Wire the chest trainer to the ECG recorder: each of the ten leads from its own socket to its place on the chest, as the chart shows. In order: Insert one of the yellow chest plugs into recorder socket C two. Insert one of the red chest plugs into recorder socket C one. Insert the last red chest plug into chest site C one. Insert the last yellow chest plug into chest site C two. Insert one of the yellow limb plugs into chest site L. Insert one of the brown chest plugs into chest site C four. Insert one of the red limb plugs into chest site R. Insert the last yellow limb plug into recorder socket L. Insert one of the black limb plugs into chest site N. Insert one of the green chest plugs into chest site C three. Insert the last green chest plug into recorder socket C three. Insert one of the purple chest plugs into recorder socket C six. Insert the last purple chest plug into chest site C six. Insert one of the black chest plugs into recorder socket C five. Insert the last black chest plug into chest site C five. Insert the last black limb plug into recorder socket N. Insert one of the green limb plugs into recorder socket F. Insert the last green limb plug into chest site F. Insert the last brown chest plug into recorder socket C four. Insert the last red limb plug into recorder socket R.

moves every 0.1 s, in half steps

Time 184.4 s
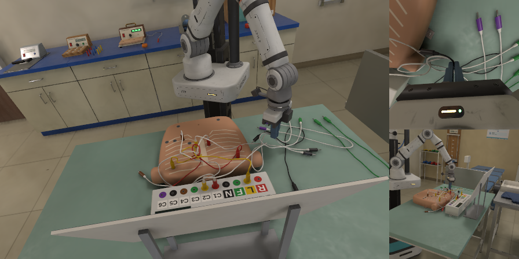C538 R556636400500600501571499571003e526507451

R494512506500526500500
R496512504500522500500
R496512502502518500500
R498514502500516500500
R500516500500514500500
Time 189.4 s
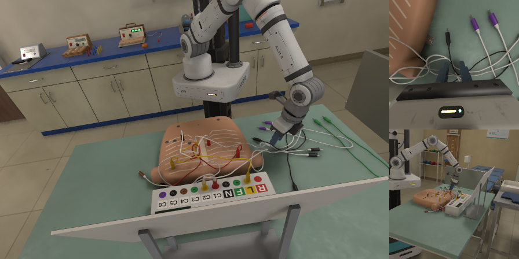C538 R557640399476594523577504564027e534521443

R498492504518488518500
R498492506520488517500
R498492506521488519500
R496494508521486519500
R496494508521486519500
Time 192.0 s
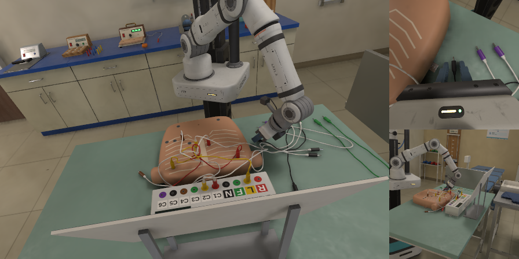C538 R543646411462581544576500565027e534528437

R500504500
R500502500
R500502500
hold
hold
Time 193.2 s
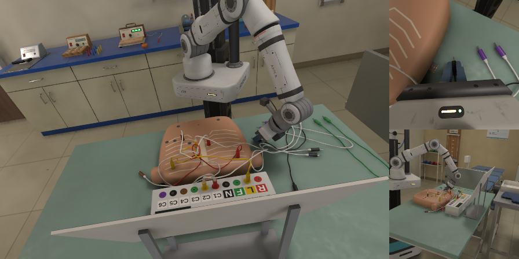C538 R543647411462581544576500565011e534529437

hold
hold
R500478500
R500454500
R500422500
R498400502502500498500
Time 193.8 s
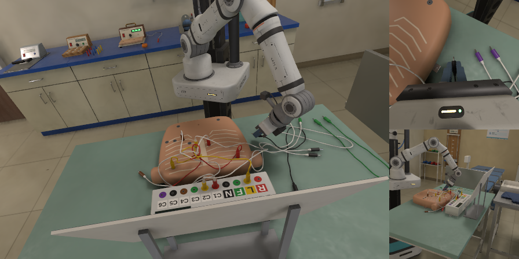C538 R543638411462581544576500565011e532523440

R494390504506494486500
R488392506511488470500
R482410510513482458500
R478428513511480450500
R476444517509478446500
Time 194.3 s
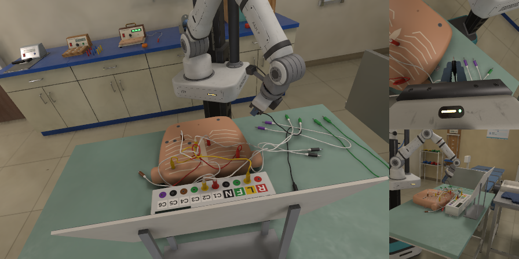C538 R540614413481586547564475572011e520505450

R474450515505476446500
R472458517499476446500
R470462519495478446500
R465468521491480448500
R461472523489480450500
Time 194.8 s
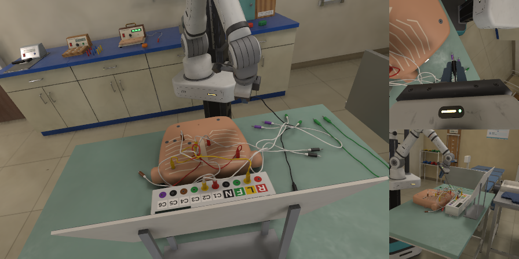C538 R532604417514588545531453583011e505493460

R457480525485482452500
R453486527481484452500
R451492529477486455500
R451496531475488459500
R451498531471490465500
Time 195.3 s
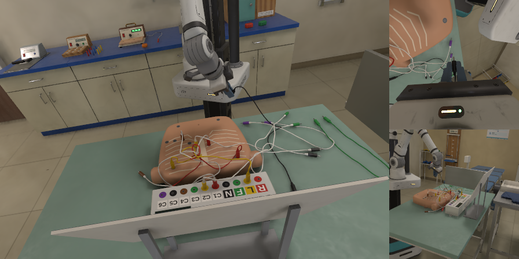C538 R520600424544583533501462593011e492487471

R451500531467492467500
R453504531463494471500
R457514529463496475500
R467536525468496483500
R476562519476498489500
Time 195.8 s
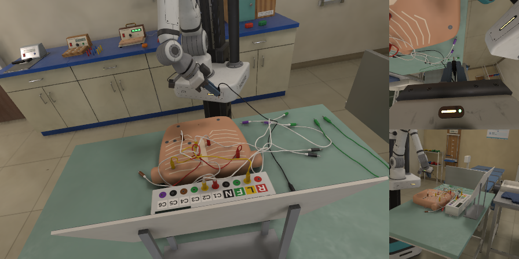C538 R509604432563577511491493599011e483484479

R488588510
R496600504496500500500
R500588500
R500562500
R500532502
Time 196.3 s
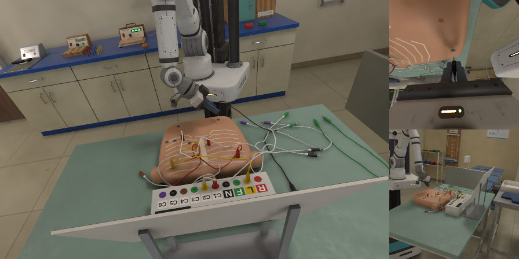C538 R508625433565576507490499600011e477493461

hold
R500500500
hold
hold
R500500500
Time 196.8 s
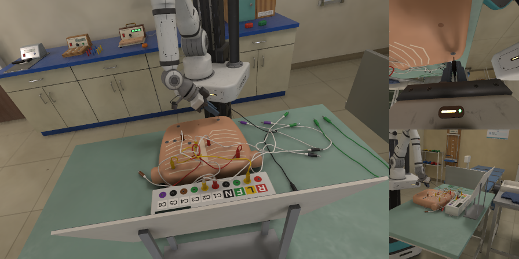C538 R508626433564576507490499600011e477494459

hold
hold
R500502500
R500506498
R500508498
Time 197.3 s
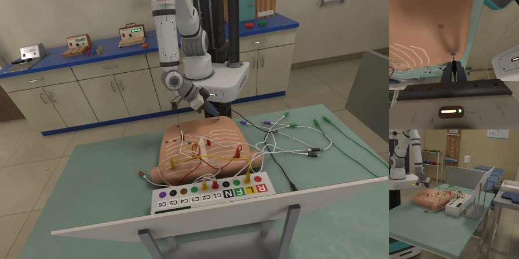C538 R508627433564576507490499600011e477494459

R500510498
R500510500
R500510500
R500510500
R500512502
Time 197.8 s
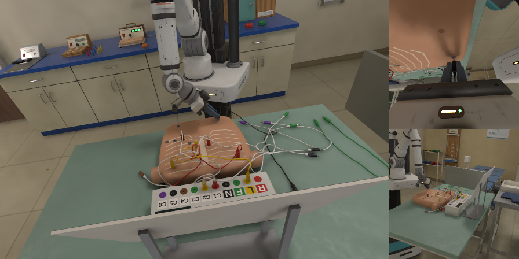C538 R508629433564576507490499600011e476496456

R500512500
R500512500
R500512500
R500514500
R500514500
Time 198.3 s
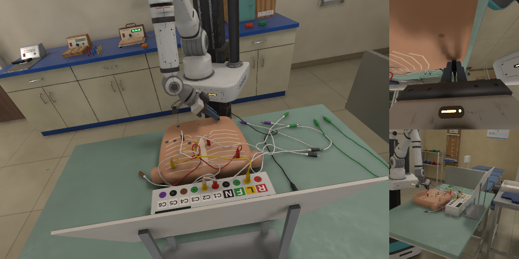C538 R508631433565576507491499600011e475498454

hold
hold
hold
R502502500
R502500500
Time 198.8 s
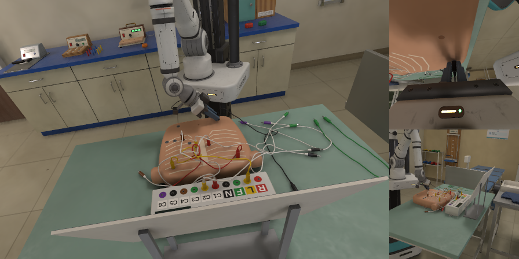C538 R508632433565576507491499600011e475498454

hold
hold
hold
R500500500498500500513
hold
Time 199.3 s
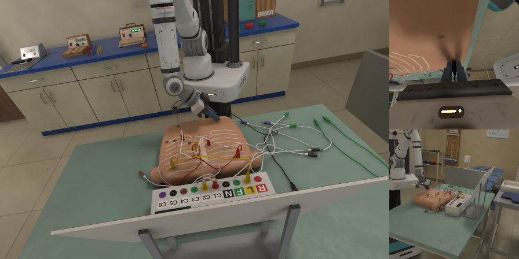C538 R508632433564576506490500600011e476498454

hold
hold
hold
hold
R496494500
R482478498
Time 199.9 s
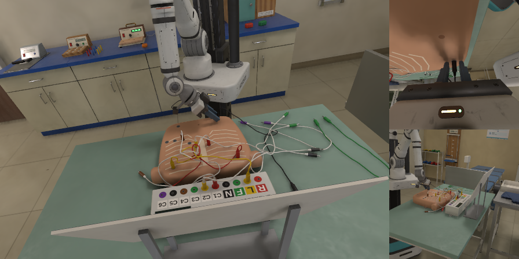C538 R507632433564576506490500600024e476498454

R464458497500500498500
R444434495
R438420494502502500500
R448422493508506500500
R472436497516512502500
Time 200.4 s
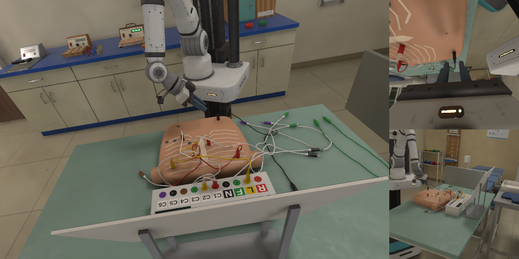C538 R495616431565576506492498600024e473489469

R504454498528524501500
R534468501540532503500
R554478501546538505500
R562486500546540505500
R564490502546540505500
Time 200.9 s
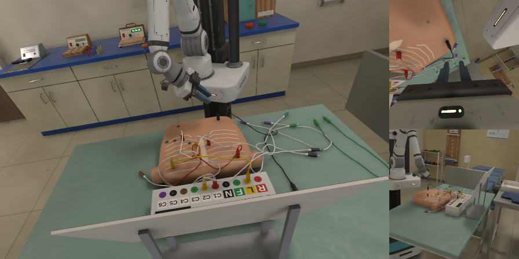C538 R503608431565575513520466592024e479486473

R566492504548538507500
R568492502548538509500
R570494504548538509500
R568496504548538511500
R568498502548536513500
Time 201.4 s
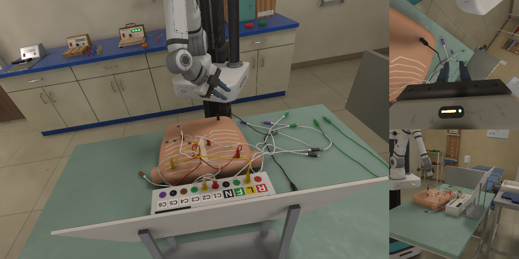C538 R520606432565572523550436558024e486487471

R570498502548536515500
R570500504548536515500
R568502504546536517500
R568502502546536519500
R568504502547536521500
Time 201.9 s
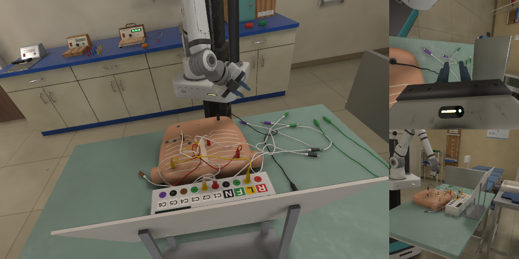C538 R538606433563570533572431510024e495489466

R566508502549538521500
R564510502547538521500
R562514504547536523500
R560516502547536525500
R558522503547536527500
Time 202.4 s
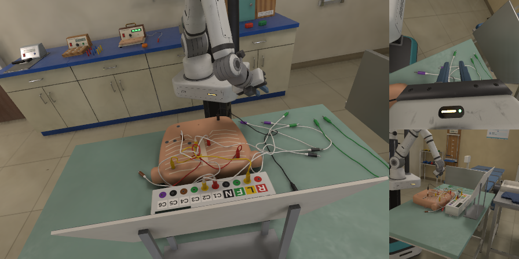C538 R554609434560567543579454460024e505494460

R558526503547538527500
R558532505545538529500
R556546505543536529500
R552562507537530525500
R538586509524518515500
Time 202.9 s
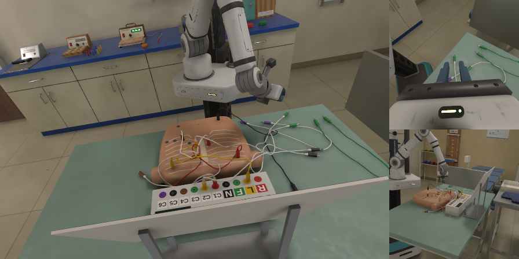C538 R569620435558564550568495427024e516503451

R526594513510508506500
R516582514
R512558512
R506530508
hold
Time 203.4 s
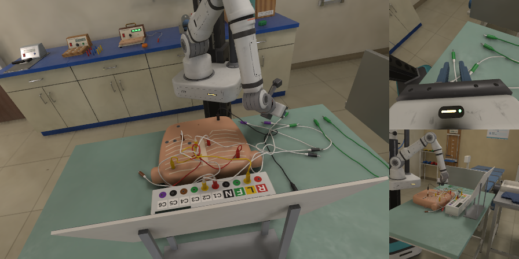C538 R574637438558563551566500425024e523515442

hold
R500498500
hold
hold
R514504514
R529510525500498500500
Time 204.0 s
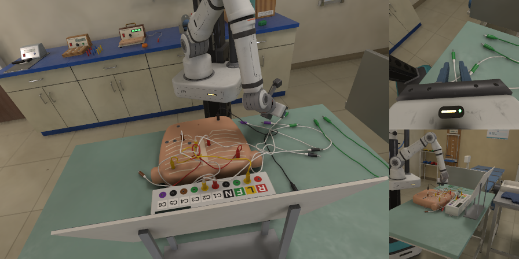C538 R574638439558563551565500424024e524515442

R535516533500496502500
R533520529
R529528527498498500500
R525534523
R514530514500498500500
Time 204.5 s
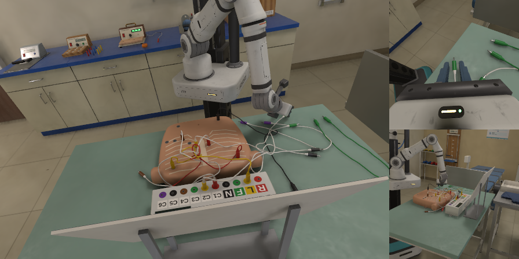C538 R582643446557564552567500426024e532519443

R506522506
R502514502
R502508502
R500504500
hold
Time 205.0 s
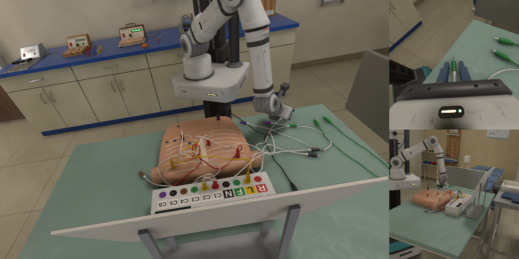C538 R583648447556564552568500426024e534522442

R498502500
hold
hold
R500502500500500500476
hold
hold
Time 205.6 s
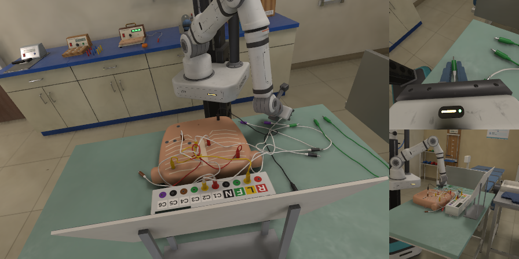C538 R583648447557564552568500426012e534522442

hold
hold
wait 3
R500478502
R500452502
R500418502
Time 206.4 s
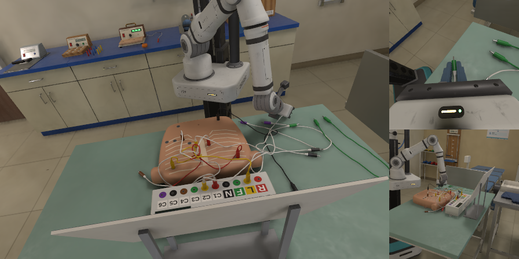C538 R583643447557564552568500426011e533519444

R498400498498498498500
R482394488490490490500
R461400477479478481500
R445418467469470471500
R437436464461466467500
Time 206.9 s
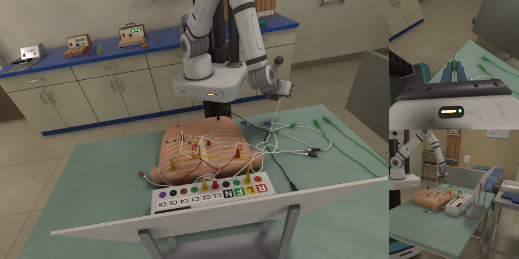C538 R577619443558564550575482437011e520501455

R435450464459464467500
R433458464457464469500
R433464464457464471500
R429468462455466471500
R427470462455464471500
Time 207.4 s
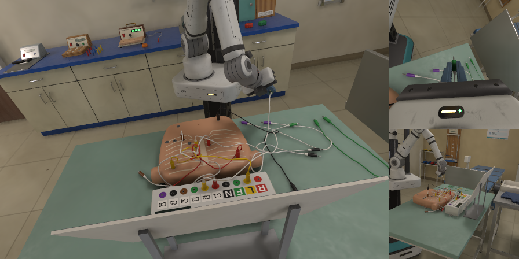C538 R559608434562565544578442476011e507495459

R425474462455464473500
R425480462457464475500
R423484464457464475500
R419486464455462477500
R419486464453462479500
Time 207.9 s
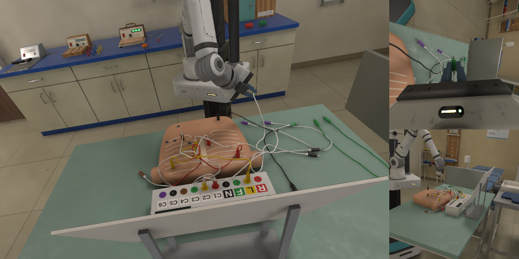C538 R539603424564566538562426525011e496493460

R419490464455462479500
R417492464455462479500
R415494464456460481500
R417494468456460483500
R419496468456458483500
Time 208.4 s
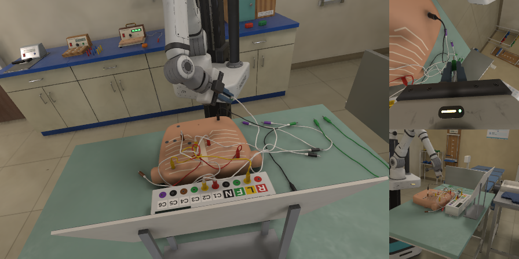C538 R518601415564569533532436570011e486493459

R419496468456458485500
R417498468456458485500
R417498470458456485500
R417500472458456487500
R419502472458454489500
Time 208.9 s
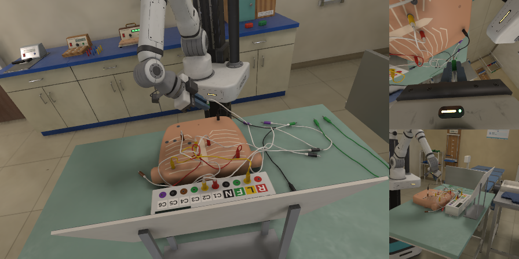C538 R497600407562572530493467594011e476496457

R419508472460454489500
R423518472462454489500
R435538478470462491500
R454556485478472495500
R476580493488486496500
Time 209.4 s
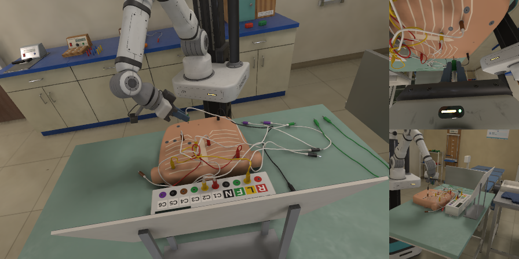C538 R480607401558576529458497591011e468503450

R492594496
R500586500498500500500
R500564500
R500534502
hold
